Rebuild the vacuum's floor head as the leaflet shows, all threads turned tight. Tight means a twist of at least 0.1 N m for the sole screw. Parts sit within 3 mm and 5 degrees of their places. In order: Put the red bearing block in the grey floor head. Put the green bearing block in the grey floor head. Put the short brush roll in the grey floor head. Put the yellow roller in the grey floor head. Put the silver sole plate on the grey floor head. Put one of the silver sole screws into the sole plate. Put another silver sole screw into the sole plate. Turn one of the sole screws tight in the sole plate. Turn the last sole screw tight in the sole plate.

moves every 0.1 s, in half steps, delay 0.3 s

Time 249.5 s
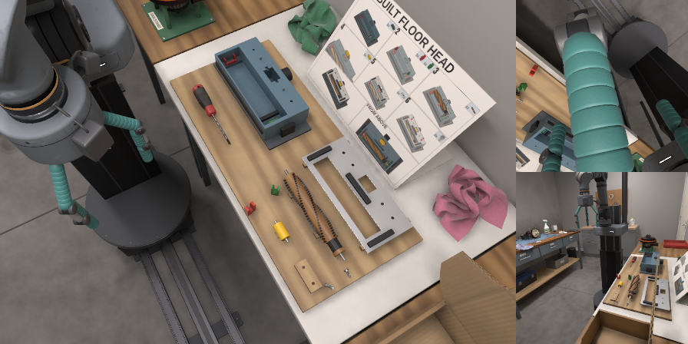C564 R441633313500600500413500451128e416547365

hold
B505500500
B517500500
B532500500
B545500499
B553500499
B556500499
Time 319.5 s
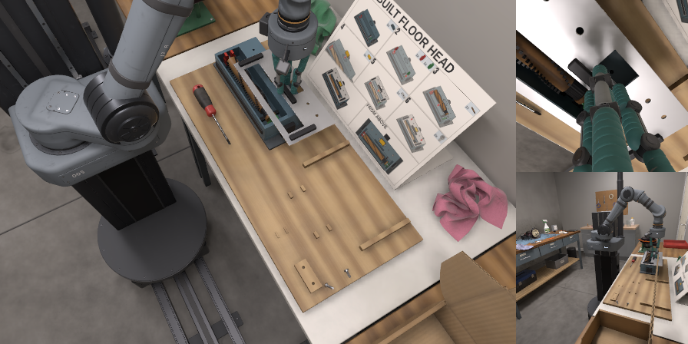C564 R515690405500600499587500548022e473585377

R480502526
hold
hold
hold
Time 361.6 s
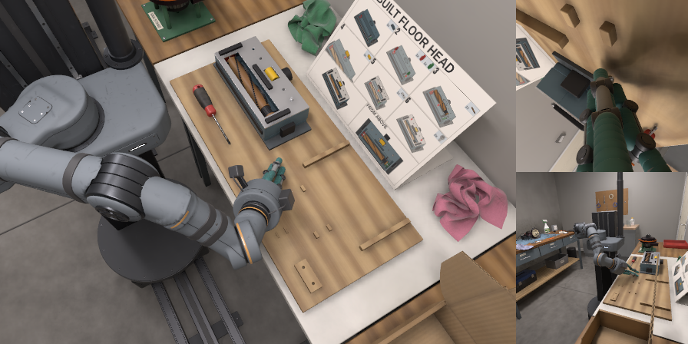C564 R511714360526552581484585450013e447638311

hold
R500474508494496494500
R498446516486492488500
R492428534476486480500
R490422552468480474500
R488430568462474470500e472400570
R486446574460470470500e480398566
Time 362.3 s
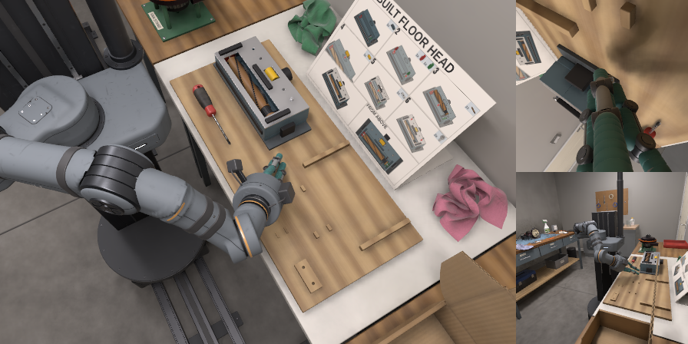C564 R511708361527555579489583446013e445632314

R485460576460468472500e486410562
R485470576458466472500e490422560
R485478578458464474500e496432556
R485486576458464476500e504444554
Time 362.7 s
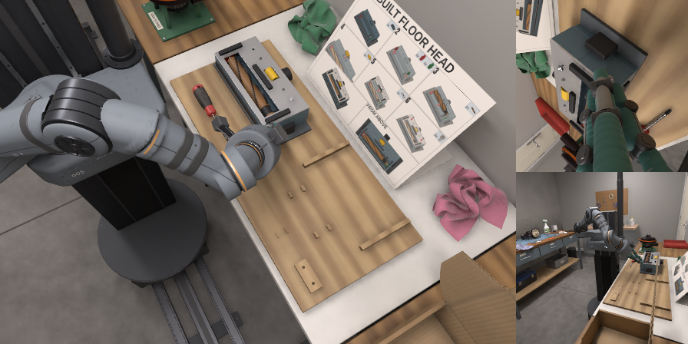C564 R508695373528567569513569428013e438610328

R486492574458464480500e514450552
R486494574458462480500e526452552
R485496578460458482500e530466556
R485500580460458484500e532484566
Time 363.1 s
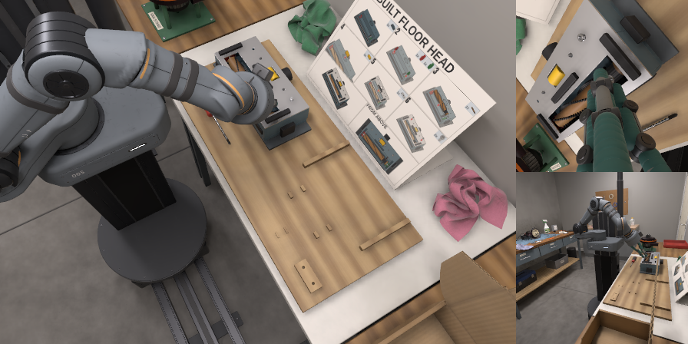C564 R504688391527582551549534419013e437595340

R483504582458458486500
R485506584458458488500
R485506586458458490500
R483510588460458492500
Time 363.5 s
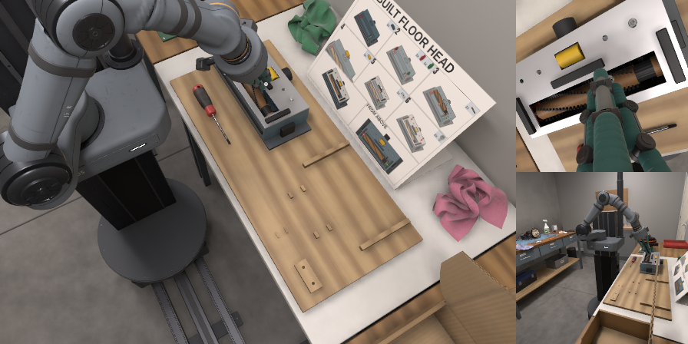C564 R501687408526591533574503433014e443588352

R483514594462460496500
R481514596466462498500
R483514584474470498500
R486512564482480498500
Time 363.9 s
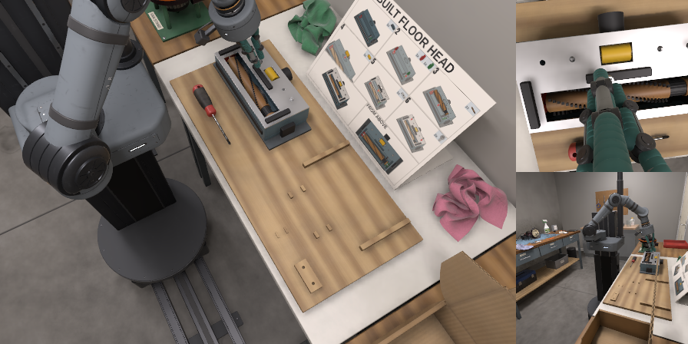C564 R497689426526596512591480463014e449593372

R490506534492490500500
R496502510498496500500
hold
hold
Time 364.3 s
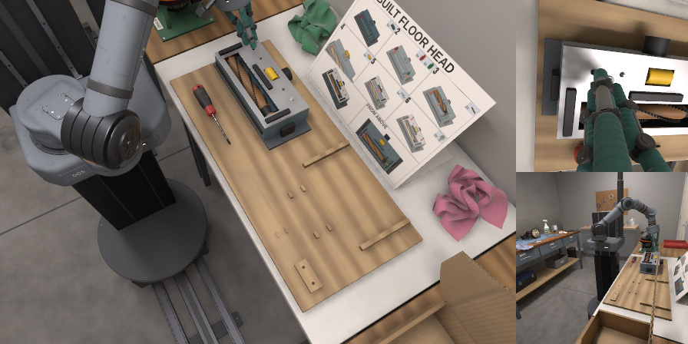C564 R494692444526597498596474488013e454600394

hold
R500500502
hold
hold
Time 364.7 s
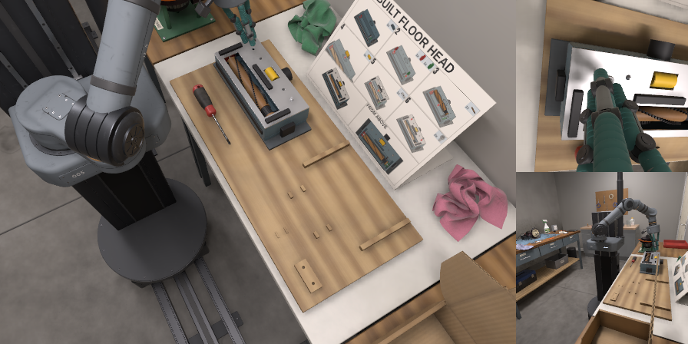C564 R493692445526597497596474490013e454601395

R494506496504500500490
R492514494506500500500
R496514496
R502510500
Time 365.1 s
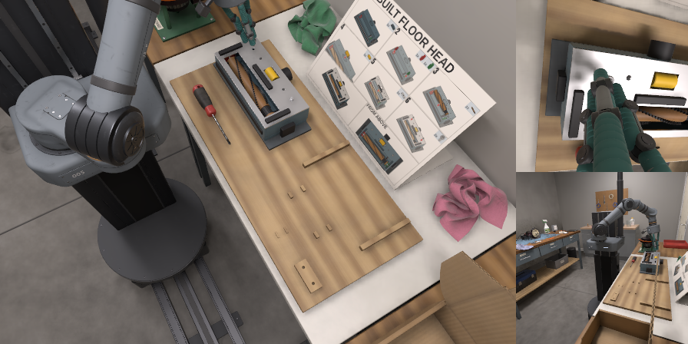C564 R493692445526597498596474490013e454601396

R508510504
R508512504
R502512502502500500500
R498512500
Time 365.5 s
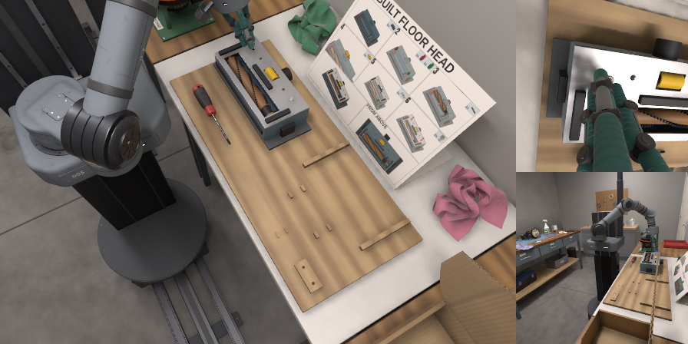C564 R493695445526597500596474490013e454601394

R498508498
hold
hold
hold
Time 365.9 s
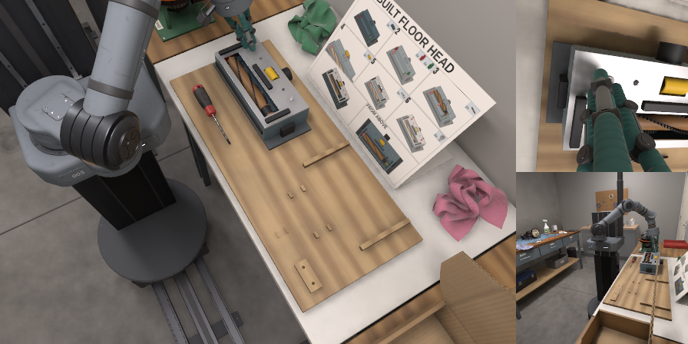C564 R494697445526597501596474490013e454603394

hold
R502500500500500500510
R502500500500500500508
hold
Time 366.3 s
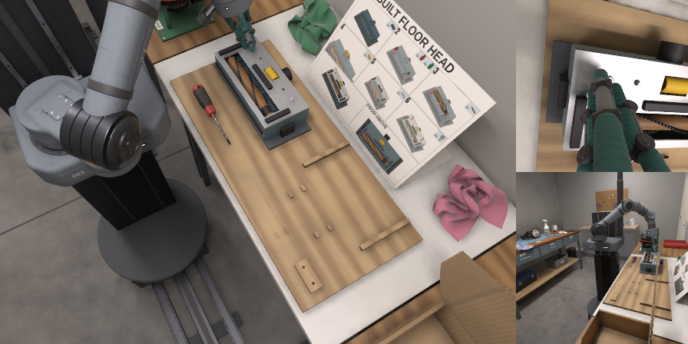C564 R493697445526597501596475490013e454603394

hold
hold
hold
R500490500498492500500
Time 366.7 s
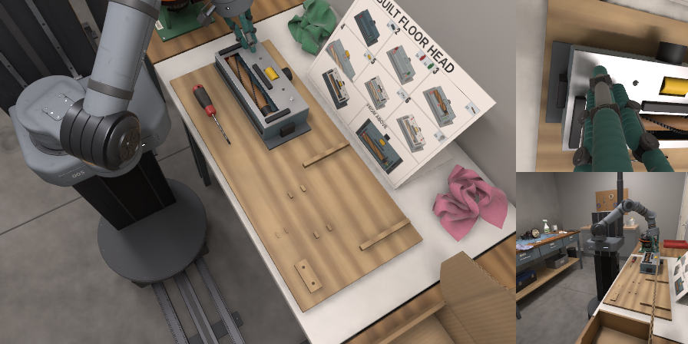C564 R494697445526597501596475490020e454603394

R500480502494480502500
R502482502490456506500
R504494502484430510500
R506500500482412512500
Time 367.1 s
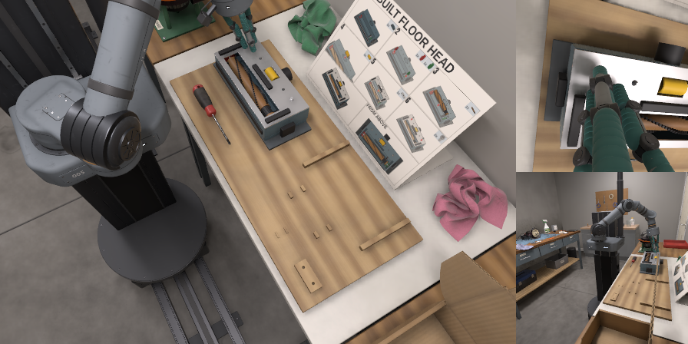C564 R494696445525597501597475494020e454602394

R504502500482404512500
R502500500482400512500
R502500500484396512500
R504502500488396512500
